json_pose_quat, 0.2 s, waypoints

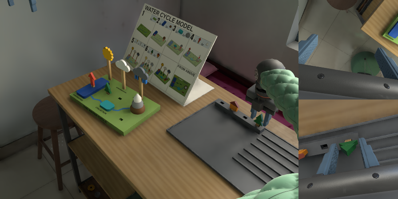R 994 -412 60, 13 -6 -99, -38 -92 0, 40. L 875 522 337, 0 0 -100, 0 -100 0, 110. Camera 123 -431 776, 69 36 -63, 47 -88 0
{"right": {"position": [0.994, -0.412, 0.060], "rotation": [0.014, 0.978, -0.195, 0.071], "gripper": 0.040}, "left": {"position": [0.875, 0.522, 0.337], "rotation": [0.000, -1.000, 0.000, 0.001], "gripper": 0.110}}

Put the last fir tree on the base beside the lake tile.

{"right": {"position": [0.994, -0.412, 0.061], "rotation": [0.016, 0.979, -0.191, 0.068], "gripper": 0.017}, "left": {"position": [0.875, 0.523, 0.336], "rotation": [0.001, -1.000, -0.001, 0.001]}}
